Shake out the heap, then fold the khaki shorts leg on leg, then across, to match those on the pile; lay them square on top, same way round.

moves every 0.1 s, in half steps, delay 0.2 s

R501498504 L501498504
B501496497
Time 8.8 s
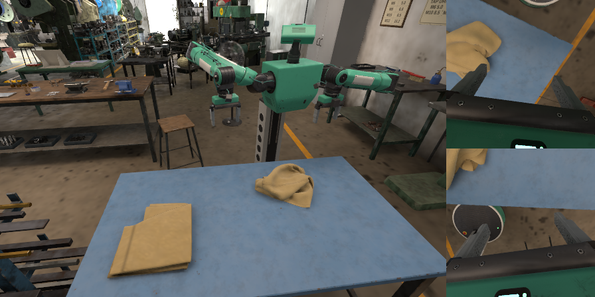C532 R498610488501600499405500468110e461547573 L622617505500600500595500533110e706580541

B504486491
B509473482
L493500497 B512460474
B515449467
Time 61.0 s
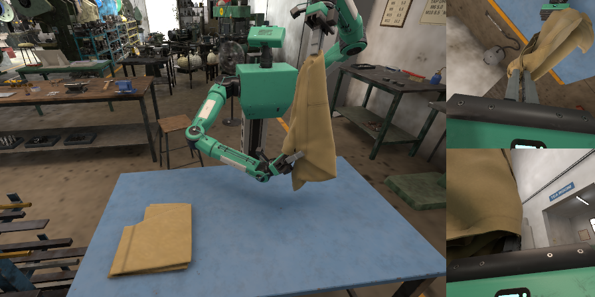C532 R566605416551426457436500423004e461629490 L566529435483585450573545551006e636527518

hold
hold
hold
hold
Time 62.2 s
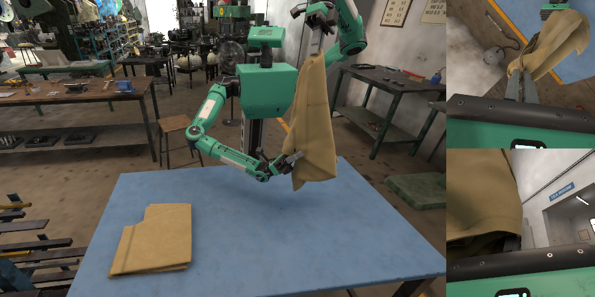C532 R566605416551426457436500423004e461629490 L566529435483585450573545551006e636527518

hold
hold
hold
hold
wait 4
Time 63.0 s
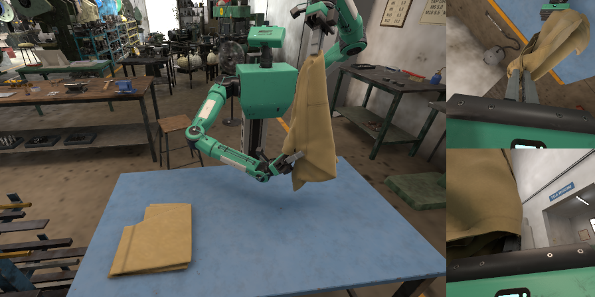C532 R566605416551426457436500423004e461629490 L566529435483585450573545551006e636527518

hold
hold
hold
hold
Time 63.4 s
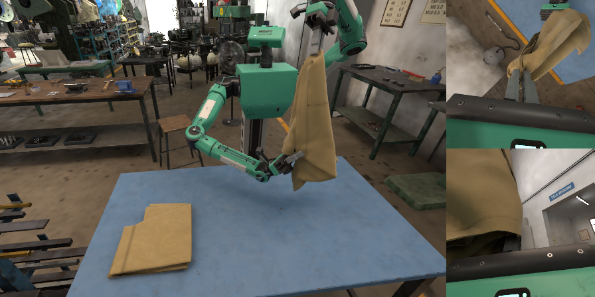C532 R566605416551426457436500423004e461629490 L566529435483585450573545551006e636527518

hold
hold
hold
hold
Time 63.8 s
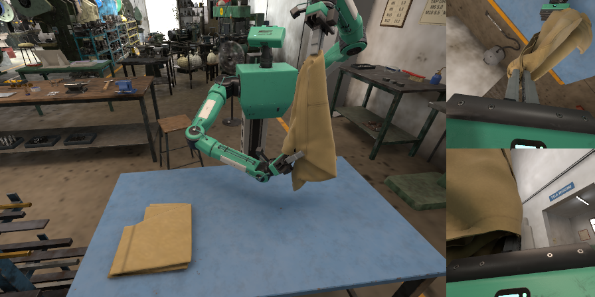C532 R566605416551426457436500423004e461629490 L566529435483585450573545551006e636527518

hold
hold
hold
hold
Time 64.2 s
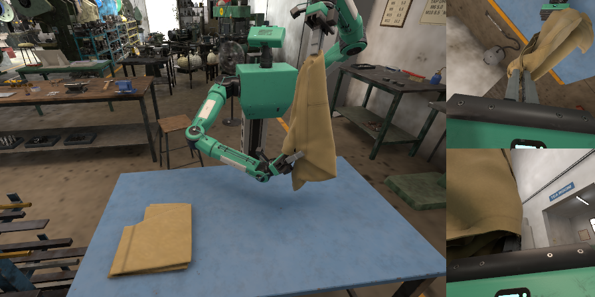C532 R566605416551426457436500423004e461629490 L566529435483585450573545551006e636527518

hold
R493496503501498506500 L509498506499496504500
R481492506504494509500 L520498510500494510500
R465486509509492515500 L531500513499490516500
R457482512512490520500 L537502513498488521500
R453478511514488522500 L541506515498486523500
